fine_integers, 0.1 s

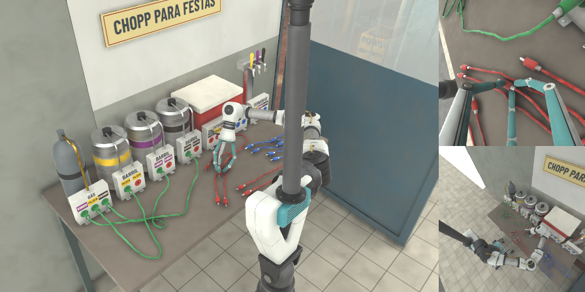R 548 -251 815, -22 47 -86, 38 -77 -51, 21, tips 0 -22 199, 15 4 199, -11 6 199. Base. Camera -387 685 1973, 56 -56 -61, -70 -71 1
54778,-25069,81543,-25392,-5951,1453,2051,0,-2202,19935,1465,387,19866,-1106,643,19928,0,0,0

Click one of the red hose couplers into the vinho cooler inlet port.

54455,-25002,81031,-25406,-5974,1619,1832,0,-2163,19931,931,567,19976,-1202,677,19928,8,4,-1
